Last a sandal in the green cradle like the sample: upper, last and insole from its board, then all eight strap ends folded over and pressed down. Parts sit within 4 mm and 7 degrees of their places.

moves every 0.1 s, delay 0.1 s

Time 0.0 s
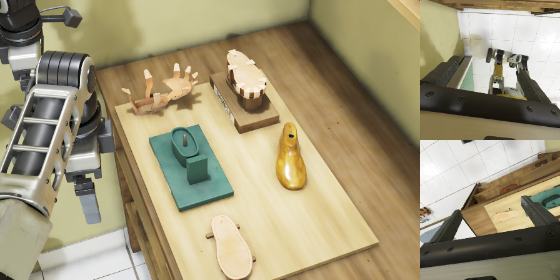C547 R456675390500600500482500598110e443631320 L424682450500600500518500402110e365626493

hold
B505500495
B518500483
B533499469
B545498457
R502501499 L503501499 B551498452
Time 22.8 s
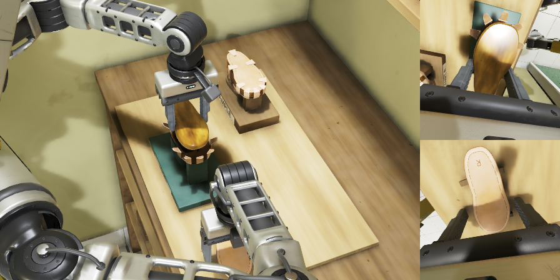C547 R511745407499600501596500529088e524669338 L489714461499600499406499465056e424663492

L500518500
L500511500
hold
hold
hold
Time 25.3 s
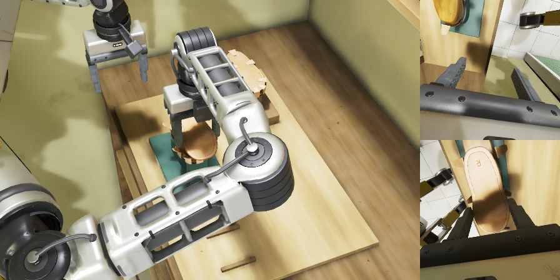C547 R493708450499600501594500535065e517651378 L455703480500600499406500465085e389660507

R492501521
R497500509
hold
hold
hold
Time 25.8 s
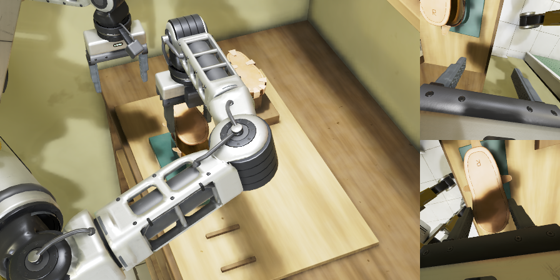C547 R490709457499600502593500536065e512652388 L455703480500600499406499465085e389660507

R501511500
R501522500
R500523499
R500518499
R500510500
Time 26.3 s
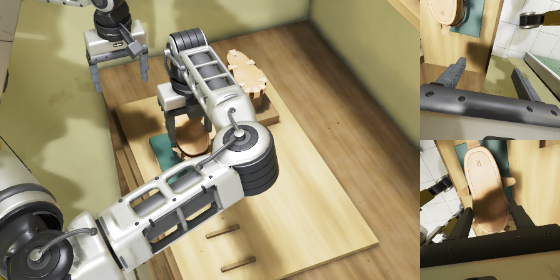C547 R490717457499600501593500536065e513656388 L455703480500600499406499465085e389660507

hold
hold
R500501500500500500520
hold
hold
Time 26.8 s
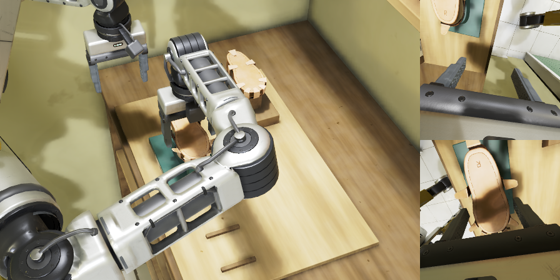C547 R490718457499600501593500536085e513657388 L455703480500600499406499465085e389660507

hold
R500499500
R500492500
R500484500
R500482500
R500485500
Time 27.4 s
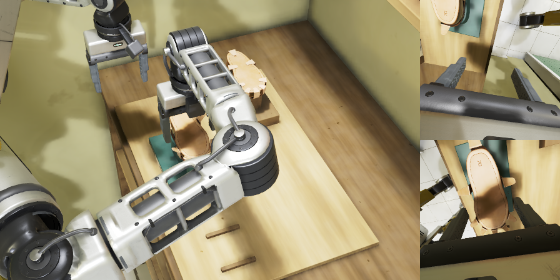C547 R490714457499600502593500536085e513655388 L455703480500600499406499465085e389660507

R500492500
R500497500
hold
hold
R496500495500500500460e500495499 L500500500500500500460
R491500489499500500460 L500500500500500500460
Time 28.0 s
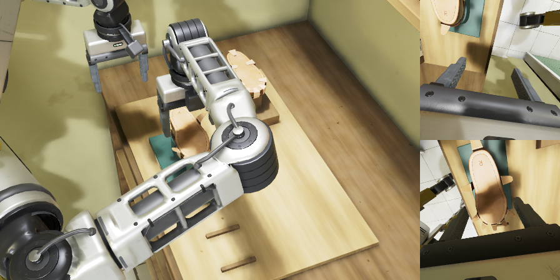C547 R490711457499600501593500536085e512653388 L455703480500600499406499465085e389660507

R484501482499500500460 L500500499500500500460
R478503476500500500460 L500500500500500500460
R475504473500500499470 L500500500500500500469
R477506474
R487511485499500500500
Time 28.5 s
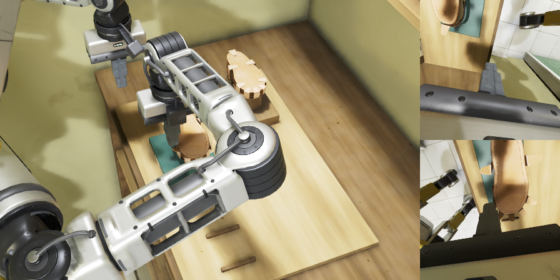C547 R481712447500600501593500536000e514651383 L455703480500600499406499465000e389660507

R500514497
R516504509
R528494516
R525500514
R514510509
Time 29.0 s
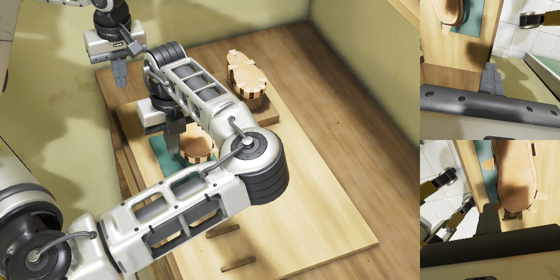C547 R484714446500600500593500536000e515653382 L455703480500600499406499465000e389660507

R505509504
R500501500
R498490494
R495480486
R490487473
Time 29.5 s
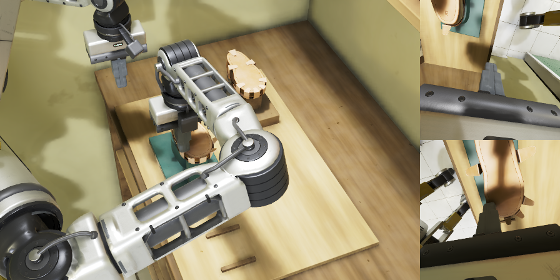C547 R487715448500600500593500536000e516654382 L455703480500600499406499465000e389660507

R487502465
R492512476
R501514495
R513505513e498501506
R521494524
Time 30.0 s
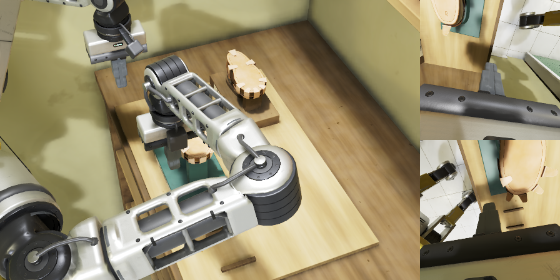C547 R483716436500600500593500536000e519653374 L455703480500600499406499465000e389660507

R518499520
R511510513
R506512504
R504503501
R517490507
